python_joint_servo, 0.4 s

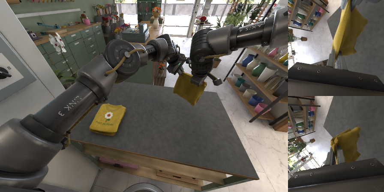R joints 126 13 -131 97 -74 -4 119, 644 -268 1061, 48 -41 -77, -56 54 -63, 8. L joints 107 -20 -131 32 -23 37 -137, 733 -174 1061, 35 -54 -76, -56 54 -64, 8. Torso joints 698. Base. Camera 133 8 1400, 73 7 -68, 10 -100 0
right.servo_j([2.194, 0.227, -2.288, 1.690, -1.284, -0.067, 2.079])
right.gripper.move(0.008)
left.servo_j([1.860, -0.347, -2.291, 0.567, -0.404, 0.648, -2.390])
left.gripper.move(0.008)
torso.move(0.698)
base.move(0.000, 0.000, 0.000)

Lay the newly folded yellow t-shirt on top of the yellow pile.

right.servo_j([2.194, 0.221, -2.287, 1.687, -1.287, -0.067, 2.084])
right.gripper.move(0.007)
left.servo_j([1.863, -0.338, -2.286, 0.581, -0.402, 0.640, -2.393])
left.gripper.move(0.007)
base.move(0.000, 0.000, 0.021)
